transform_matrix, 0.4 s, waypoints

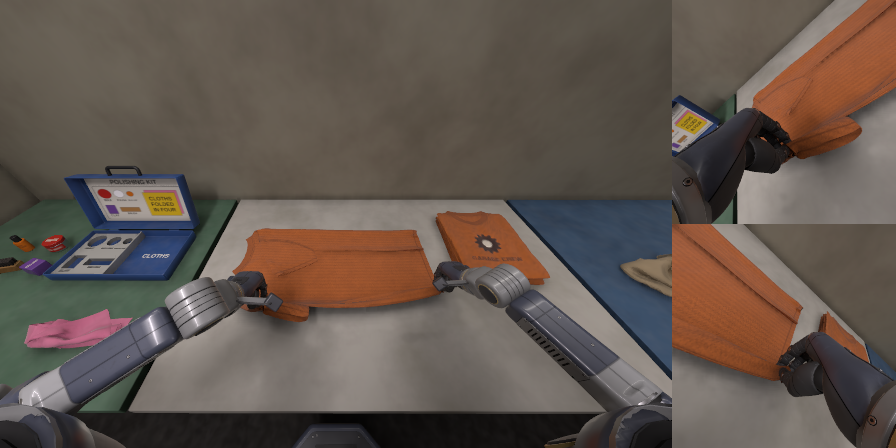R 482 -313 858, 3 0 -100, 100 1 3, 0, tips 15 52 119, 22 59 126, 2 56 125, -13 50 121, -28 52 109. L 399 191 926, 1 0 -100, -100 0 -1, 0, tips 13 -49 120, 22 -57 125, 3 -56 125, -13 -51 122, -28 -53 109. Base. Head 0 42. Camera 116 0 1450, 74 0 -67, 0 -100 0
right matrix: -0.010 1.000 0.026 0.482 1.000 0.010 -0.005 -0.313 -0.005 0.026 -1.000 0.858; gripper: 0.000; thumb: 0.015 0.052 0.119; index: 0.022 0.059 0.126; middle: 0.002 0.056 0.125; ring: -0.013 0.050 0.121; little: -0.028 0.052 0.109
left matrix: -0.002 -1.000 0.013 0.399 -1.000 0.002 -0.001 0.191 0.001 -0.013 -1.000 0.926; gripper: 0.000; thumb: 0.013 -0.049 0.120; index: 0.022 -0.057 0.125; middle: 0.003 -0.056 0.125; ring: -0.013 -0.051 0.122; little: -0.028 -0.053 0.109
base: 0.000 0.000 0.000
head: -0.001 0.734

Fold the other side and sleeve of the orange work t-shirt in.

right matrix: -0.009 1.000 0.027 0.496 1.000 0.009 -0.004 -0.313 -0.005 0.027 -1.000 0.870; thumb: 0.021 0.077 0.103; index: 0.020 0.034 0.115; middle: 0.004 0.045 0.119; ring: -0.013 0.051 0.121
left matrix: -0.002 -1.000 0.015 0.444 -1.000 0.002 0.000 0.191 0.000 -0.015 -1.000 0.956; thumb: 0.021 -0.078 0.102; index: 0.019 -0.035 0.115; middle: 0.004 -0.045 0.120; little: -0.027 -0.053 0.109
